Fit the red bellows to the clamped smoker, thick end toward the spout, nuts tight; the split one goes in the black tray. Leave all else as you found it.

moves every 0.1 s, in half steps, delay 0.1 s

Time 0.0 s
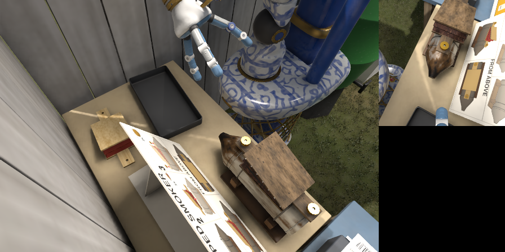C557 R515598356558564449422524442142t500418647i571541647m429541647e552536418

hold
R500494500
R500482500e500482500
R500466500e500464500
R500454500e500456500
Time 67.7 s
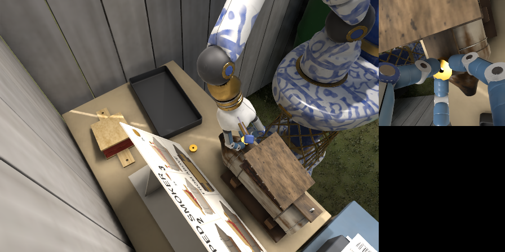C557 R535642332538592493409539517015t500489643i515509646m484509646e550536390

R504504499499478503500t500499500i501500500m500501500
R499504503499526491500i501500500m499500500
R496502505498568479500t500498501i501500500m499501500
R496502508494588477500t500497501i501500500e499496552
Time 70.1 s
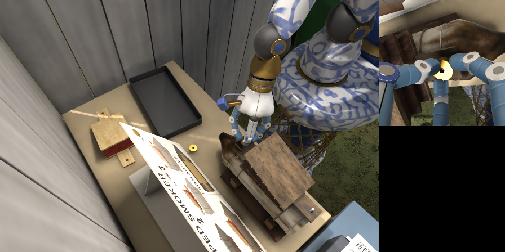C557 R535642332495592462511538592015t500489643i516509646m484508646e577520391

R495502496494402499500
R497500495497402499500
R497500495500404500500
R498502494501404502500
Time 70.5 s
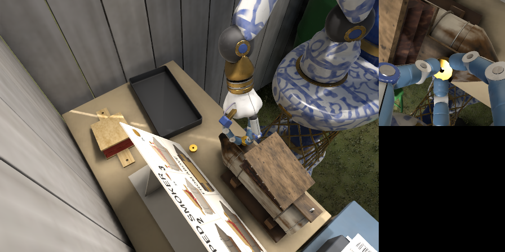C557 R535642332524591465448542575015t500489643i516508646m484508646e562527395

R500502493502402503500
R503502493502402506500
R503502493501404509500t500514492e471528469
R504504495501420509500t500509495i484491491m516491491
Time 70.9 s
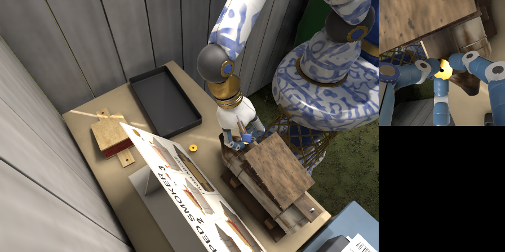C557 R535642332538592490411540521015t500489643i516508646m484508646e552534389

R505504497501456504500t500501499i497498499m503498499
R503504501501502497500t500499500i501500500m499500500
R498504504500550486500t500498501i501500500m499500500
R495504506497582478500t500497501i501500500m499500500
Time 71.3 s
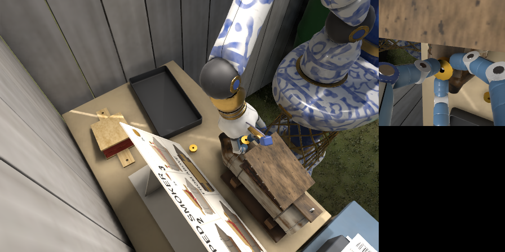C557 R535642332537593503408537492017t500489643i517509647m483509647e549537386

R496502508494594480500t500496500i502501499m498501499e504490553
R500500510492596484500t500496500i503502499m497501499
R502500511493596490500t500496500i502501500m498501499
R506500508497596495500t500496501i501501500m499501500
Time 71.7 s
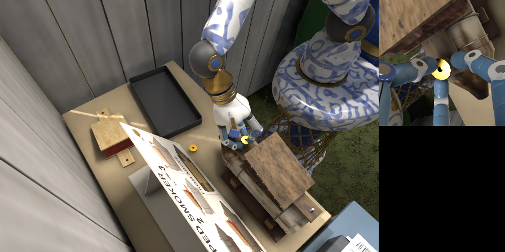C557 R534642332542586472427550547023t500485643i519510646m481510646e551535396

R507498507500596500500t500495502i500501500
R508498504507596503500t500495502i500501500
R509500499514596503500t500496502
R508500497516590502500t500501502i497499501m503499501
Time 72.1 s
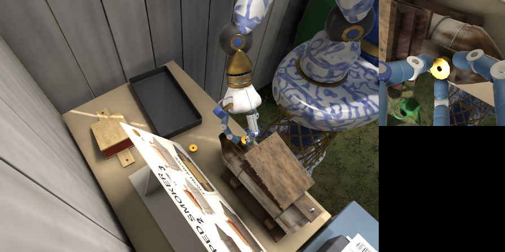C557 R535641333514587452478550584028t500479645i520511646m480511646e565525399

R505500497516576499500t500503501
R504500495517566496500t500504500i496498500m504498500
R502498492515554497500t500501500i495497500m505497500
R499498496507530500500i495497500m500499500
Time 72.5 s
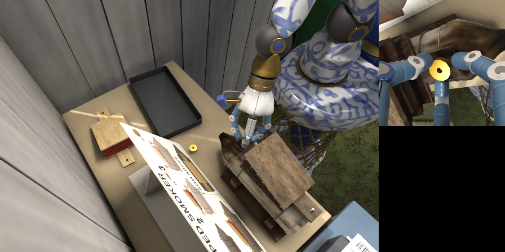C557 R535642332488592463532539586025t500480647i518510647m482511647e580520389

R499498498t500506497i492496496m507495496
Rt500514494i482490489m517490490
R499500498500488500500t500520489i474486481m527485482
R498500501498458501500i474485481m527484481
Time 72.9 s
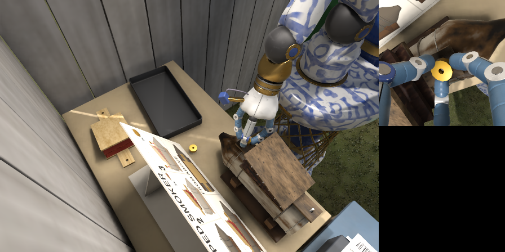C557 R535642332483593468543536583021t500484645i516509647m482510647e583519386

R497502502494428502500t500514492m528485481
R496502501493412500500t500512494i475486483m527487483e437518536
R496502498493406500500i475488483
R496500498494404499500t500513493i474489484m526487483
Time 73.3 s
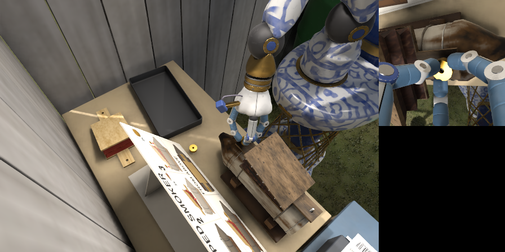C557 R535642332500592461502539592015t500489643i516506646m483508646e575521392

R496500498497404499500
R498502497498402501500
R499502496501402502500e437538489
R501502494502404503500
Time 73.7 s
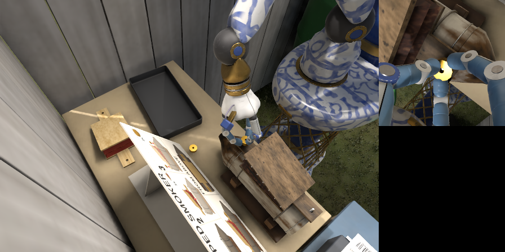C557 R535642332527591468441542569015t500489643i516506646m483508646e560528393

R501502494502404506500
R502502496503404508500
R502502496503408508500t500510494i479491488m521489488
R503504498502440506500t500504498i491497496m508495496
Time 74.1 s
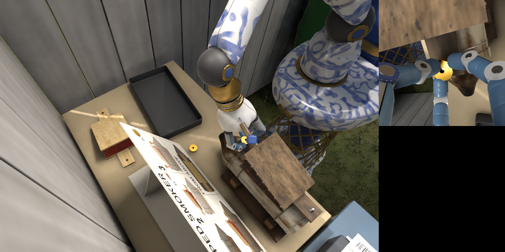C557 R535642332538592495408538512015t500490643i516507646m483508646e551535387

R503504501499482503500t500499500i501500500m499500500
R498504504499532491500t500499500i501500500m499501500
R495504506498574479500t500498501i502500500
R494502509495592479500t500497501m499501500e498496550
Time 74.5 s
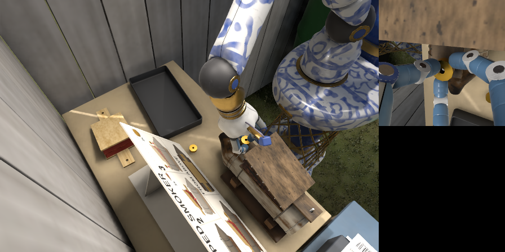C557 R535642332539592501408539497018t500489642i518508646m481509647e550537385

R498500511493596483500t500496501i502502500m498501500
R501500512492596488500
R504500509494596492500m499500500
R506500505498598497500t500496501i501502500m500501500
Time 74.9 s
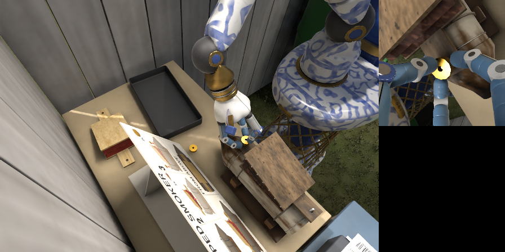C557 R534642332539586468433551554023t500485644i520508646m480510647e553533396

R508500504504596502500t500494502i500502500
R508500502512596504500t500494502i500502500
R509500499516594502500t500498502i497500500m502500500
R508500497517582500500t500502501i495498500m505498500
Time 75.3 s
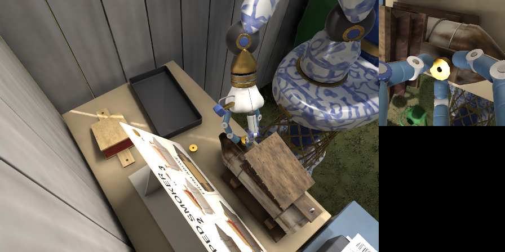C557 R535642333508587452487548587028t500480645i520511646m480511647e568523397

R502498496518570498500
R503498493515562497500i496498500m504498500
R501498494509540499500t500499500i496498500m500499500
Rt500506498i491495496m509493496
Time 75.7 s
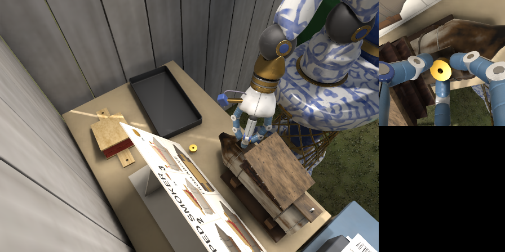C557 R535642332485593466538537585024t500480647i517509647m483511647e582519387

R497500499502502499500t500514494i481490489m518488489
Rt500521489i473485481m527483481
Rm527483481
R499500498501496502500
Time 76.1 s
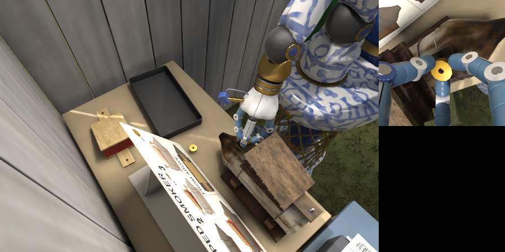C557 R535642332483593468544536582019t500484645i515508646m484511647e583519386

R499502498498468501500t500512493i475487483m525484483
R497502499496432501500
R494502499494412502500i475488483
R495502496493404500500e429524531
